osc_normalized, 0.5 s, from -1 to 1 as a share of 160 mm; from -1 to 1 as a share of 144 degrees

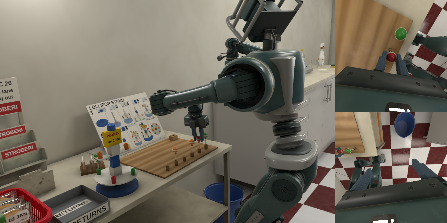R 307 -383 318, 0 0 -100, 0 -100 0, 110. L 368 -65 85, -1 -18 -98, -100 0 1, 25. Base. Camera -250 1166 565, 52 -82 -24, -85 -53 -6

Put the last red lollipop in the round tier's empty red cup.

[0.000, 0.000, 0.000, 0.000, 0.000, 0.000, -1.00, 0.011, 0.038, 0.374, 0.002, 0.002, 0.007, 0.62, 0.000, 0.000, 0.000]
